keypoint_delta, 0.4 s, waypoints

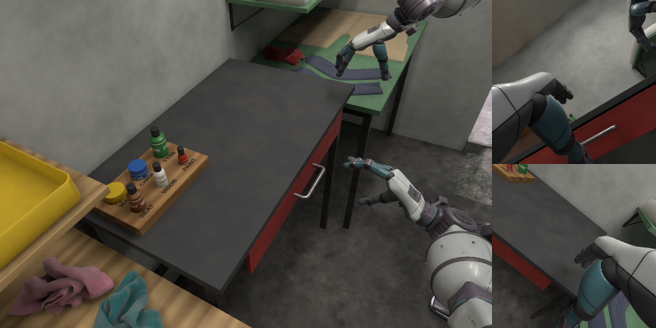R 336 611 1054, 0 100 0, -93 0 37, 119, tips 21 -13 152, 30 130 154, 5 131 155. L 259 737 685, -81 35 47, 30 94 -18, 119, tips 22 14 152, 30 -130 153, 6 -130 155. Base. Camera 1560, -5 68 73, 100 7 0

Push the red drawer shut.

done
